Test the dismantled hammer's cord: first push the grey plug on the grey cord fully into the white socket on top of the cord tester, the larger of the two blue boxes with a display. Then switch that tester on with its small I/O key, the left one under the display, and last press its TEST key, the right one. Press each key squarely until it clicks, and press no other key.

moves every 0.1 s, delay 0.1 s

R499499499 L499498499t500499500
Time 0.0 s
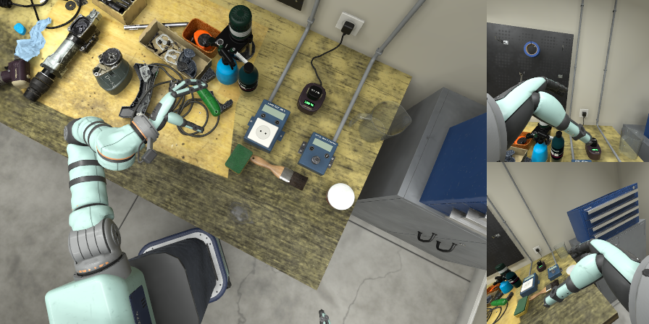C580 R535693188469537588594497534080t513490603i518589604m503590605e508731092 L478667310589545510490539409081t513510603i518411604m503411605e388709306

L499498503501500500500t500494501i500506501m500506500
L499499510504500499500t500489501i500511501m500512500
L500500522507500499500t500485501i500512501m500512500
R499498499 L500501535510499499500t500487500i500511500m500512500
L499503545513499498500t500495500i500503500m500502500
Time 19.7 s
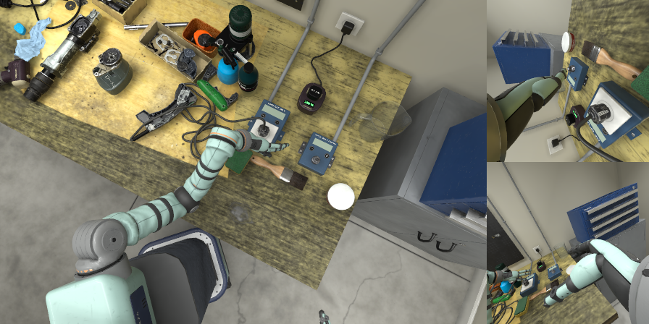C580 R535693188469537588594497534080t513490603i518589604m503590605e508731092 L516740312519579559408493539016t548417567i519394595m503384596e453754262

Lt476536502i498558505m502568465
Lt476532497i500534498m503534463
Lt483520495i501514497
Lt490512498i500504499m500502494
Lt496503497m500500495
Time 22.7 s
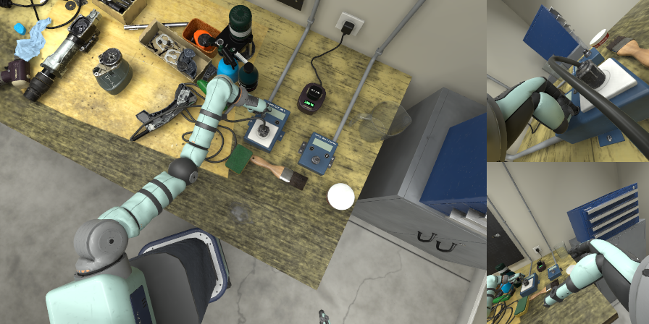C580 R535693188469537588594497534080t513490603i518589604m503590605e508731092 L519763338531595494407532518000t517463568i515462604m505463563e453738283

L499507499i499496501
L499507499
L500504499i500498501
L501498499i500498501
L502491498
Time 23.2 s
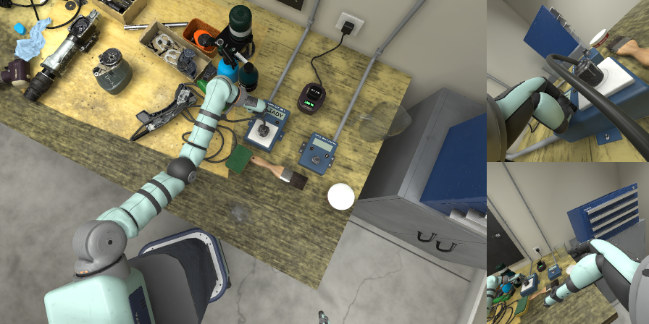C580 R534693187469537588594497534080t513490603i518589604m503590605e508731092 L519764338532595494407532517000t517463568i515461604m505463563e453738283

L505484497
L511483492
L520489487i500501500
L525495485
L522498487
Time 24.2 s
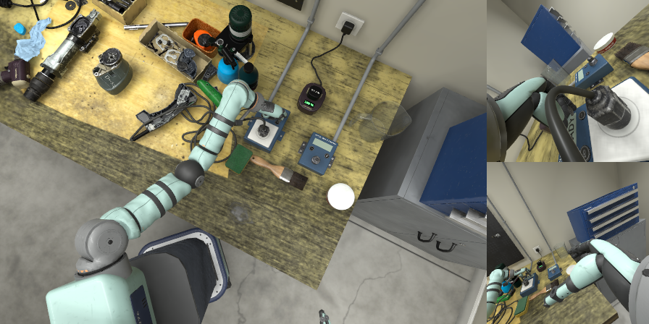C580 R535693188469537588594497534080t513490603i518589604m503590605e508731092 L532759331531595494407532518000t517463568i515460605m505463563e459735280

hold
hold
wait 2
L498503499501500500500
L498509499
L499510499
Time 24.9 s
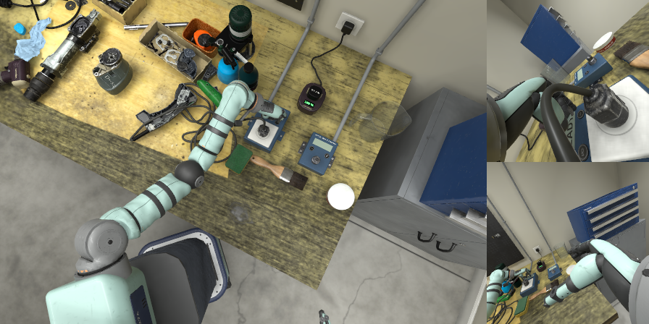C580 R535693188469537588594497534080t513490603i518589604m503590605e508731092 L532760331531595494407532518000t517463568i515460605m505463563e458735280

L499509499
L499508499
L499508499
hold
hold
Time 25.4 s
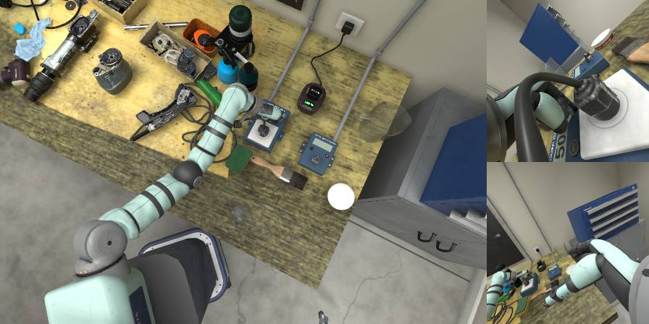C580 R534692187469537588594497534080t513490603i518589604m503590605e508731092 L531764331532595495407533518000t517463568i514459605m505463563e458736280

L500503500i500501500
L500496499
L500486499
L499476499
L498473499
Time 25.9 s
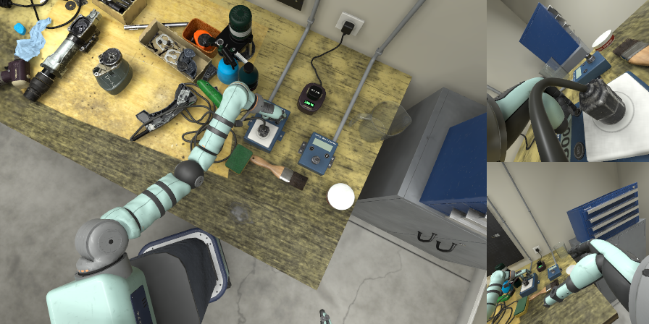C580 R535693188469537588594497534080t513490603i518589604m503590605e508731092 L532760332531595494407532518000t517463568i515461604m505463563e458736280

L498476498e507490501
L498485498e506493500
hold
hold
hold
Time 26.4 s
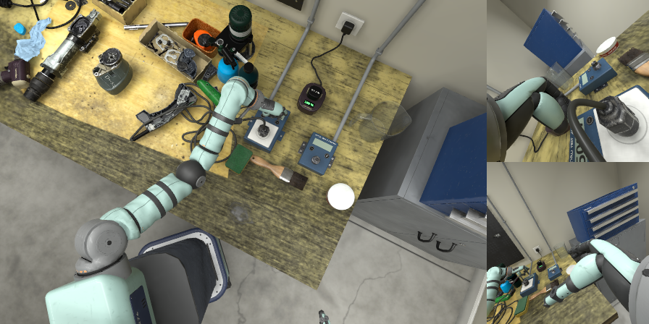C580 R535693188469537588594497534080t513490603i518589604m503590605e508731092 L531753331531595494407532518000t517463568i515461604m505463563e460733280

L499491499
L497483500501500500500
L491479502505500499500
L483478505510500498500
L471486510517501497500
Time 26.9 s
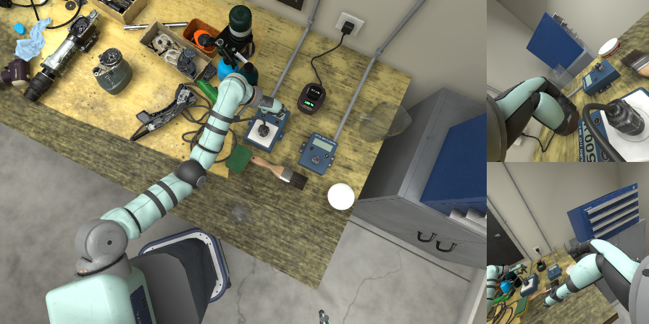C580 R535693188469537588594497534080t513490603i518589604m503590605e508731092 L529746333532595500407532519000t517463568i515461604m505463563e460733280

L460495513523502496500
L454500515525504495500
L452503515525506496500e474526496
L450505514524509497500e473522499
L449505512522512497500e470518503
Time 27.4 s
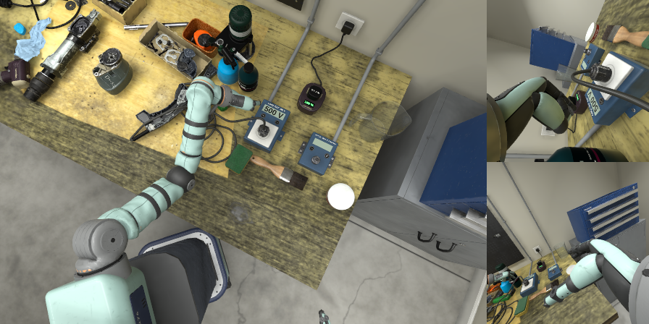C580 R534692188469537588594497534080t513490603i518589604m503590605e508731092 L507745342541583536412527539000t517463568i515461604m505463563e450746278

L449504510519514499500e467513508
L448505507516515500500e464509511
L447505504512516501500e460505513
L447504502508516503500e457502514
L447504499505514505500e454500514
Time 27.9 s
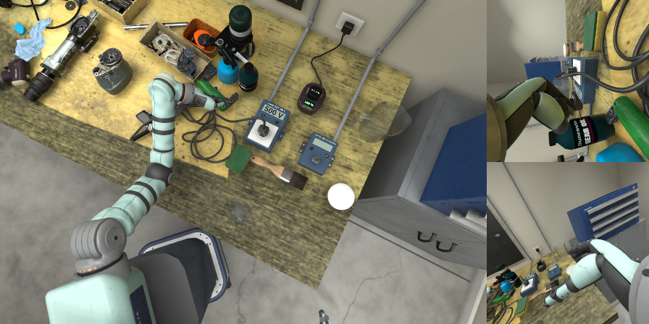C580 R535692188469537588594497534080t513490603i518589604m503590605e508731092 L479748346555570547427512568000t517463568i515461604m505463563e430753282

L448504497503512506500e451498511
L449503494500509507500e448494509
L450502492497506509500e448492506
L450502491494503510500e448489504
L451503490493501511500e445485502
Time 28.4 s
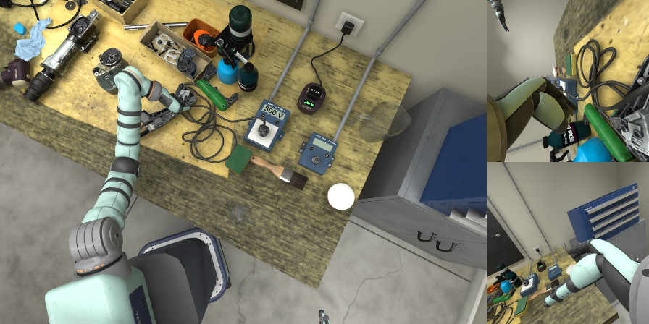C580 R534693188469537588594497534080t513490603i518589604m503590605e508731092 L451750344552576538439502579000t517463568i515461604m505463563e403752287

L454502489492499512500e446481499
L459502489492498511500
L469501492494499508500
L480500495496499506500
L491499497
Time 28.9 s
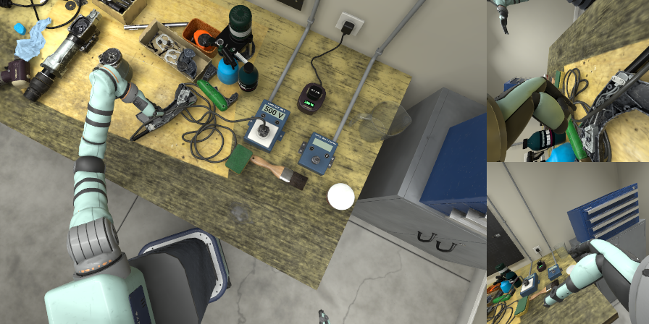C580 R534692188469537588594497534080t513490603i518589604m503590605e508731092 L429753339536589529438500578000t517463568i515461604m505463563e377743287

hold
hold
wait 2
Lt500499506i499492502m500500503
Lt499507524i499476504m499496519
Lt497527536i500465503m498476537
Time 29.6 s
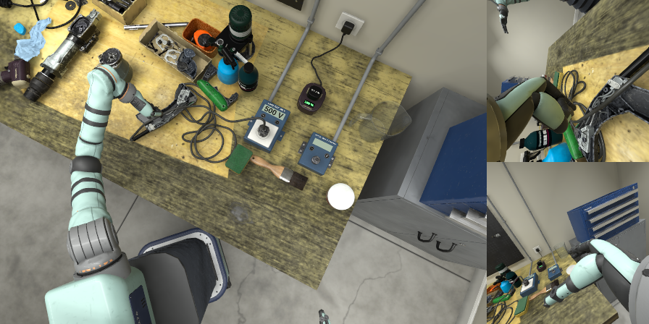C580 R534693188469537588594497534080t513490603i518589604m503590605e508731092 L428753339534590528437500578000t517463571i514458605m505463565e375742287

Lt496543529i502462500m498457537
Lt497539513i504469496m499456522
Lt498525500m500468506
Lt499511497m500484500
Lt499505499
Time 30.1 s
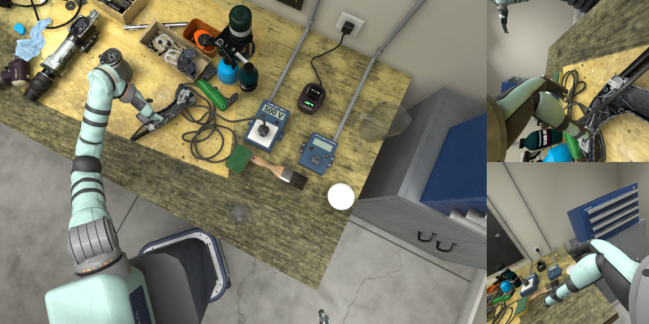C580 R535693188469537588594497534080t513490603i518589604m503590605e508731092 L428753339534590528437500578080t513507604i517413605m503415605e375742287

hold
Lt500501500
hold
L500502499t500491501i500505501m500506500
L501507500t500489501i500511501m500511500
L503513501t500488503i500509503m500507501
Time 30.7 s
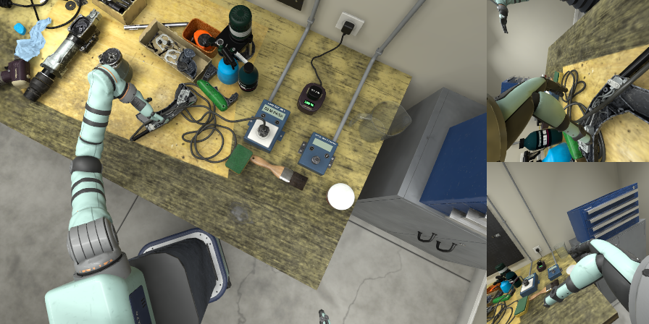C580 R535693188469537588594497534080t513490603i518589604m503590605e508731092 L428753339534590528437500578081t513508604i517412605m503412605e376742287

L505519501t500499500i500501500m500501500
L505522502t500499500i500502500m501500500
L506519504t501483500i500511501m500507500e517512498
L506517504500500500500t502463496i500522499m500514499e518510499
L506516504t500504499i500489498m500501500e516508499
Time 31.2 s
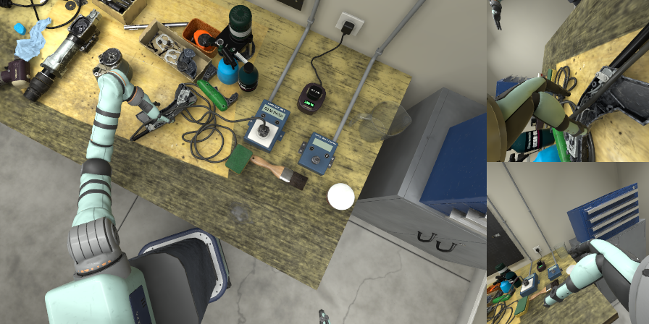C580 R535693188469537588594497534080t513490603i518589604m503590605e508731092 L431764341534590528437500578061t513497606i517425608m503420605e382748285

L505514503t499515499i500485497e514507499
L504511502t499516500i500493498m500492500
L502507502t501493498i500526497m500498500
L500505502t501491499i500526498
hold
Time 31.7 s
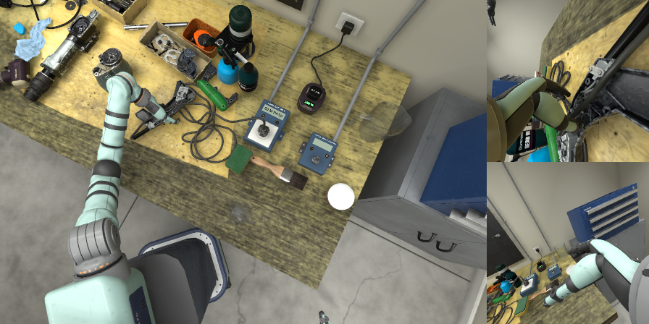C580 R535693187469537588594497534080t513490603i518589604m503590605e508731092 L434770342534590528437499578052t511490605i517430606m503421605e388751285

hold
hold
hold
L501500501
L501495501
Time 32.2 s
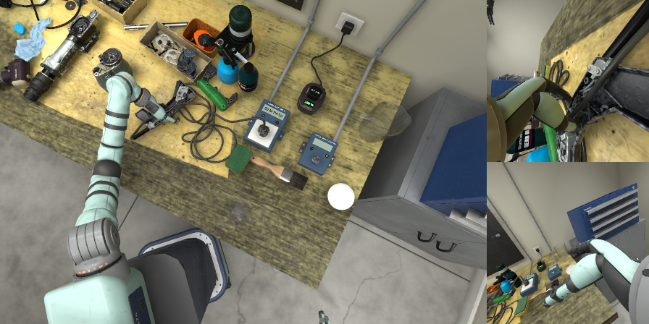C580 R534693187469537588594497534080t513490603i518589604m503590605e508731092 L433771343534590529437499578043t511488604i517444605m503422605e388751285

L496492504499497499500
L488491508499490499500t501492499i500505499m500501500
L480492512500485500500t501493499i500507499m500503500
L476495516500481500500t501493499i500508499m500504500
L474497518500479500500t501493499i500508498m500504500e504504497
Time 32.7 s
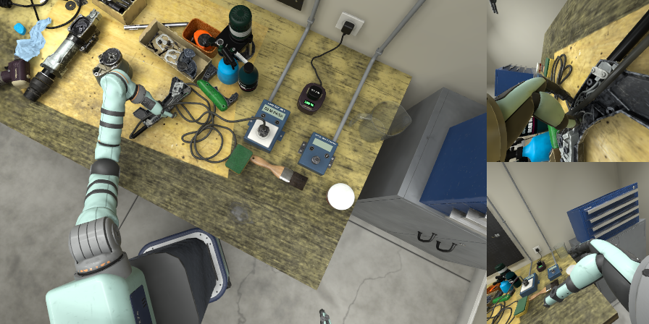C580 R535693188469537588594497534080t513490603i518589604m503590605e508731092 L429768347530590532427500569034t513480604i518445605m503423605e386750285

L474498518500479500500t500496500i500506499e506505497
L477499516501481500500t500496499i500507498m500503499
L487499509t500496499i500506499m500504500
Lt500495499i500507498m500504500
Lt499501502i500502501m500504501
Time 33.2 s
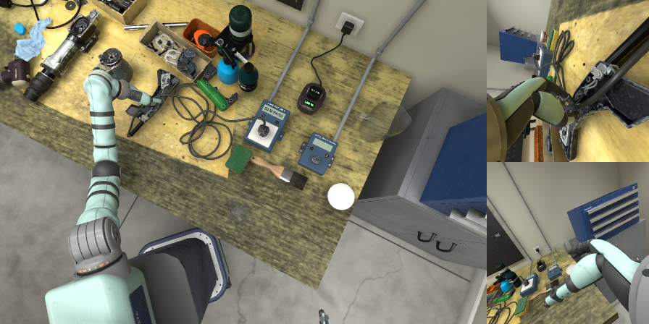C580 R535693188469537588594497534080t513490603i518589604m503590605e508731092 L417768356519590540409501541021t513473603i518451604m503428605e388752284

L499498499500500500500i500499501m500505500
Lt499501501i500498500m500505500
Lt500497500m500505500
Lt500495500m500505500
Lm500505500
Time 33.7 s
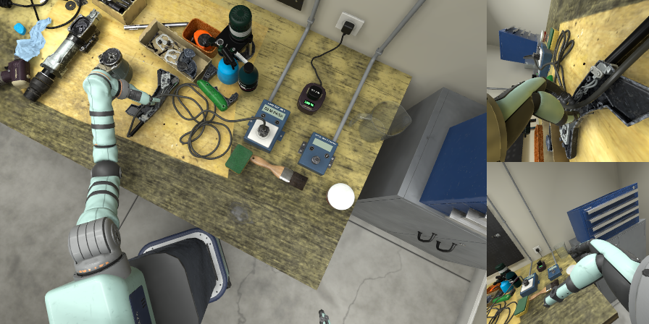C580 R534693188469537588594497534080t513490603i518589604m503590605e508731092 L417768356519590540409500541018t513473604i518449606m504435605e387752284

Lt500496500i499501500m500505500
Lt500496500m500505500
Lt500496500m500506500
Lt500512500i500493500m500504499
Lt500521499i500486499m500499499
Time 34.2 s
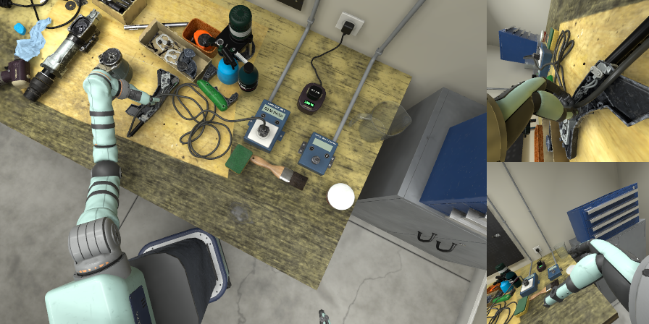C580 R535693188469537588594497534080t513490603i518589604m503590605e508731092 L417768356519590540409500541011t513468605i518448606m503439606e388752284

Lt500525498i500481499m500491498
Lt500521499i500482499m500484498
Lt500517500i500484500m500479498
Lm500482498
Lt500505500m500487498
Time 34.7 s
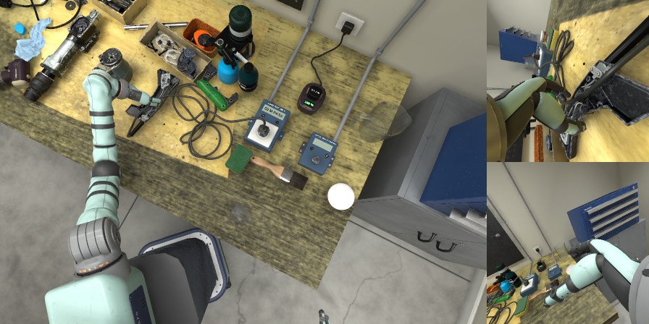C580 R534693188469537588594497534080t513490603i518589604m503590605e508731092 L417768356519590540409500541058t513496604i518425605m504424604e387752284

Lm500497500
Lm500504502
Lm500507502
hold
L501498499500502500500m500505501
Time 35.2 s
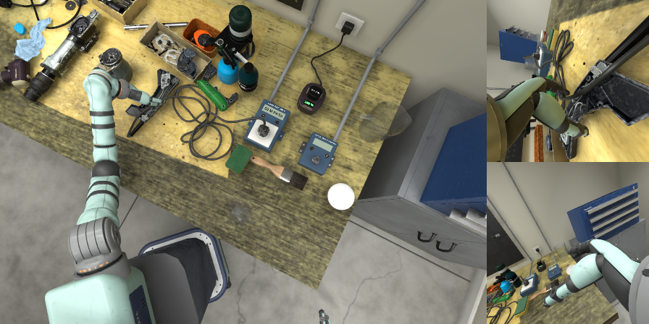C580 R535693188469537588594497534080t513490603i518589604m503590605e508731092 L417768356519590540409500541070t513501604i518420605m503417605e388752284

L503498499500503500500
L503498500500503500500
L503498500500503500500m500502500
L503498500501503500500
L503498500501504500500
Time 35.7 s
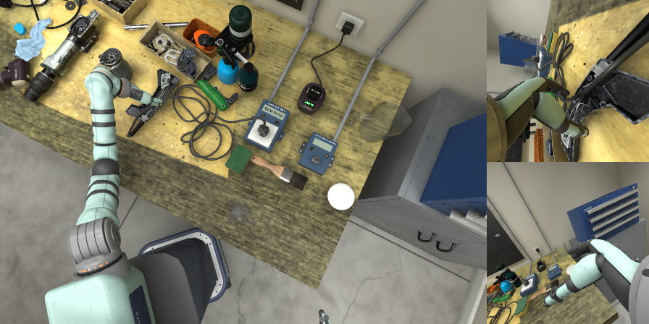C580 R534693188469537588594497534080t513490603i518589604m503590605e508731092 L419768357520590539411500546067t513501604i518420605m504422605e388751285

L504498499500504500500m499499500
L503498499500503500500
L502497500500503500500m500498500
L502497499
hold
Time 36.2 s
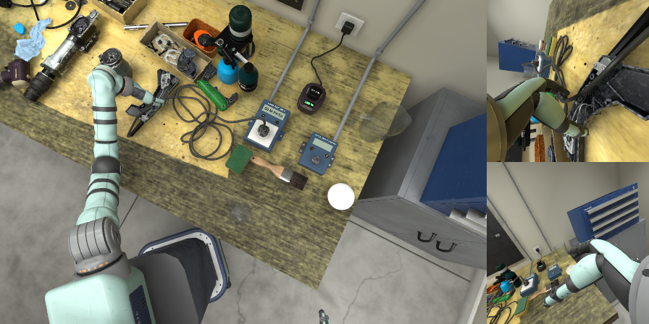C580 R535693188469537588594497534080t513490603i518589604m503590605e508731092 L421768357523590538414500552067t513501604i518420605m503421605e388749287

hold
L499499499
hold
hold
L499501498
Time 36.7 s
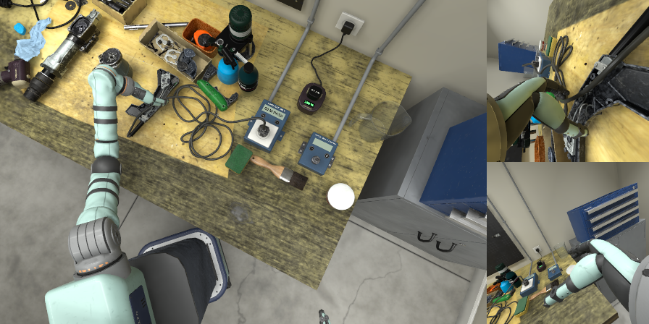C580 R535693188469537588594497534080t513490603i518589604m503590605e508731092 L421768357523590538415500552068t513501604i518420605m503421605e389749287

L498505497
L498507497
L498508497
L498508496
L498506497
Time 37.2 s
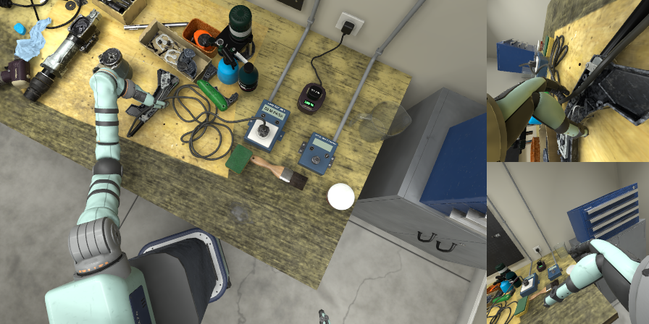C580 R535693188469537588594497534080t513490603i518589604m503590605e508731092 L421772356523590538415500552068t513501604i518420605m503421605e389751285

L498502498
hold
hold
L500498499t500496500i500504500m500503500
Lt500494500i500506500m500505500
Lt500494500i500506500m500505500
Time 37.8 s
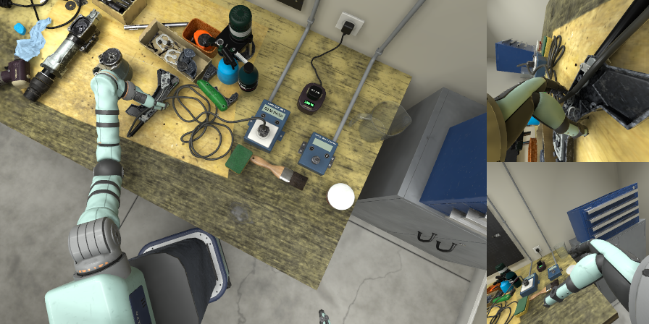C580 R535693188469537588594497534080t513490603i518589604m503590605e508731092 L420774356523590538415500552064t513499604i518422605m503422605e389752285

Lt500494500i500506500m500505500
Lt500494500i500506500m500505500
Lt500495500i500506500m500505500
Lt499500500i500505500m500505500
Lt500501500i500505500m500505500
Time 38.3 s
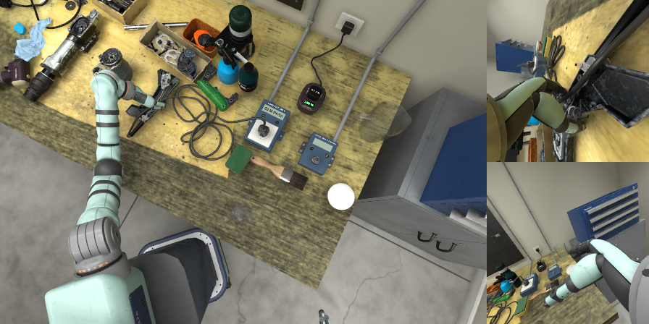C580 R534693188469537588594497534080t513490603i518589604m503590605e508731092 L420774356523590538415500552049t513492604i518431605m504430605e389752285

Li500500501m500505500
Li500499500m500505500
Lt500490500i500505499m500502499
Lt501471496i500518497m500508498
Lt503456487i499527493m500513496
Lt504454483i499530491m500516495
Lt505454482i499531490m500518495
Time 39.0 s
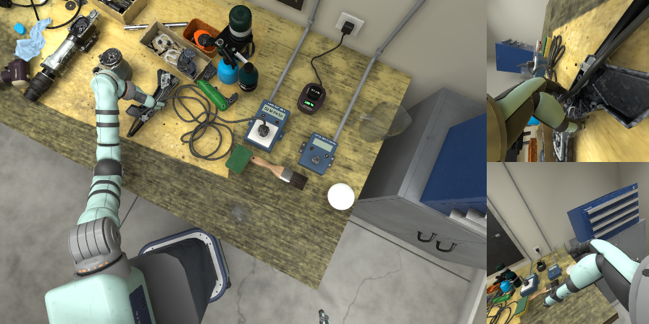C580 R534693188469537588594497534080t513490603i518589604m503590605e508731092 L420774356523590538415500552044t512490605i517434605m503434605e389752285

L499496499
L497494500500498500500i500532489m501518494
L492494502500494500500e502502498
L488494503501489500500
L485496504501486500500t503451478i506535488m502520494
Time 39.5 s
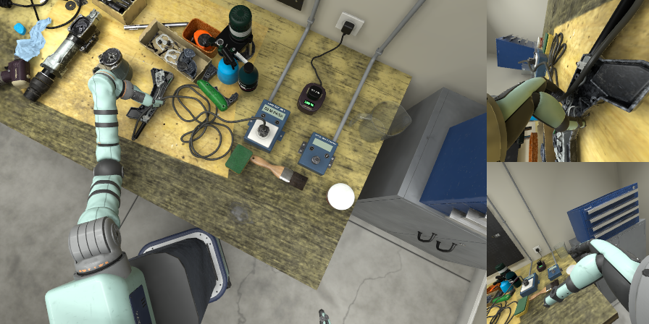C580 R535693188469537588594497534080t513490603i518589604m503590605e508731092 L418773357521590539412500547042t516490605i511434605m502435605e389752285

L483497506500485500500
L484497506500485500500
L486498504500487500500
L491500502500492500500
L496502501500496500500t502451479i503534488m502519494
